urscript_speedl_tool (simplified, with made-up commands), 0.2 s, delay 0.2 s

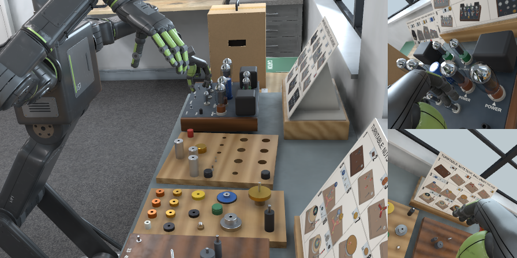R -94 283 939, 0 100 0, 92 0 -40, 96, tips 15 -12 123, 21 106 124, 4 106 125, -13 107 122, -28 104 102. L -20 571 1583, 4 100 0, -77 3 -63, 42, tips 15 -18 124, 24 -76 125, 6 -75 125, -10 -41 64, -22 -40 57. Base. Camera 735, -3 42 91, 100 7 0

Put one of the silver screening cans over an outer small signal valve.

right: speedl(in_tool([0.000, 0.000, 0.000, 0.00, 0.00, 0.00]), a=5)
right: rq_move(0)
right: set_thumb([0.000, 0.000, 0.000])
right: set_index([0.000, 0.000, 0.000])
right: set_middle([0.000, 0.000, 0.000])
right: set_ring([0.000, 0.000, 0.000])
right: set_little([0.000, 0.000, 0.000])
left: speedl(in_tool([0.129, 0.175, 0.045, -0.03, 0.00, 0.23]), a=5)
left: rq_move(142)
left: set_thumb([0.000, 0.000, 0.000])
left: set_index([0.000, 0.000, 0.000])
left: set_middle([0.000, 0.000, 0.000])
left: set_ring([0.000, 0.005, 0.005])
left: set_little([0.000, 0.000, 0.000])
set_base([0.000, 0.000, 0.00])
